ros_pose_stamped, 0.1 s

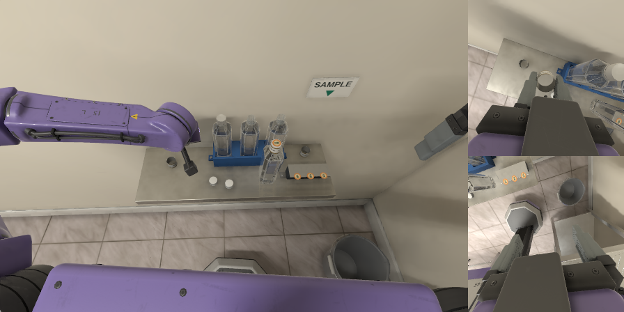R 333 -364 401, 0 0 -100, 0 -100 0, 94. L 474 164 212, 50 14 -85, 25 -97 -2, 33. Base. Head 3 59. Camera 119 3 706, 52 3 -85, 5 -100 0
right_pose: {position: {x: 0.3332, y: -0.3638, z: 0.4009}, orientation: {x: 1.000, y: 0.000, z: 0.000, w: 0.000}}
right_gripper: {position: 0.0940}
left_pose: {position: {x: 0.4735, y: 0.1640, z: 0.2119}, orientation: {x: -0.955, y: -0.118, z: -0.269, w: 0.041}}
left_gripper: {position: 0.0335}
base: {forward: 0.0000, left: 0.0000, turn_left: 0.000}
head: {pan: 0.051, tilt: 1.021}

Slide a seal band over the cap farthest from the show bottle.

right_pose: {position: {x: 0.3330, y: -0.3638, z: 0.4012}, orientation: {x: 1.000, y: 0.000, z: 0.000, w: 0.000}}
left_pose: {position: {x: 0.4955, y: 0.1094, z: 0.2542}, orientation: {x: -0.937, y: -0.142, z: -0.314, w: 0.053}}
left_gripper: {position: 0.0307}
head: {pan: 0.049, tilt: 1.021}
